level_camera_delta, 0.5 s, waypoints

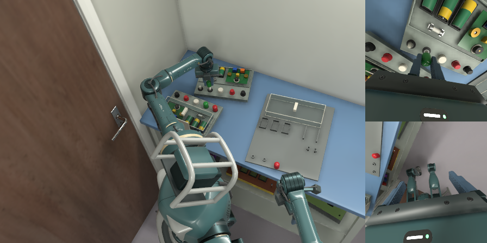R 171 1375 488, 0 100 0, 28 0 -96, 110. L -99 1540 1201, 0 100 0, 100 0 -5, 23. Base. Camera 2477, -13 84 53, 99 15 0

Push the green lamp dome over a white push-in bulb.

R500500500 L502509499500500500477 B500500500
